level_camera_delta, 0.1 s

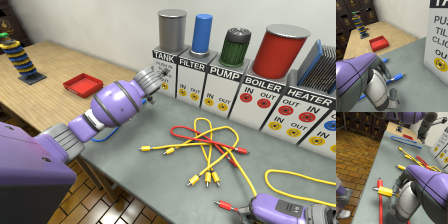R 197 465 74, -18 97 -16, -68 0 74, 0, tips 16 37 105, 19 55 106, 7 45 62, -10 43 56. L -95 449 539, 21 94 28, 79 0 -61, 16, tips 17 -25 106, 17 -69 108, 6 -44 74, -10 -41 66. Base. Head 32 44. Camera 513, 0 69 72, 100 0 0

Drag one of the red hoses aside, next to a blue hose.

R500500500500500500500t505523483i506478482m500500500r500500500 L531497456500500499501t500500500i500500500m500500500r500500500 B500500500
